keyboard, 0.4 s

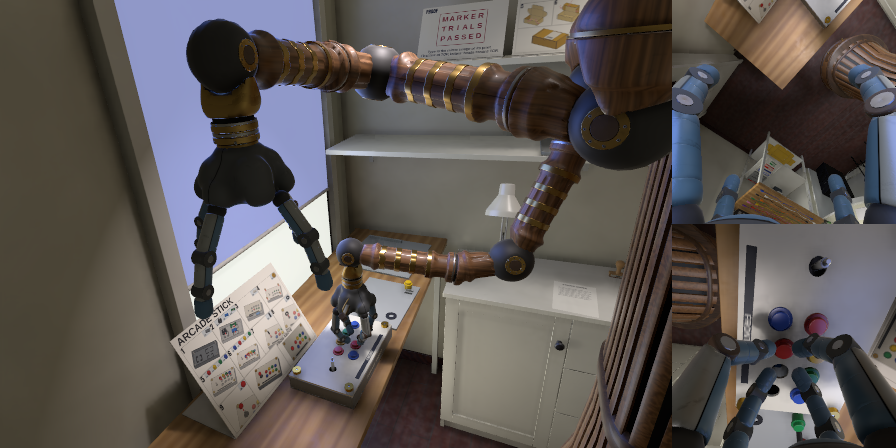R 3 782 964, -1 100 0, -47 0 88, 36, tips 0 -28 179, 27 0 179, 0 28 179, -28 0 179. L -134 273 505, 0 100 0, 47 0 88, 195, tips 0 110 179, 110 0 179, 0 -110 179, -110 0 179. Base. Camera 1722, -3 39 92, 100 7 0

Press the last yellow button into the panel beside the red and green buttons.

R> d40 r13 w64
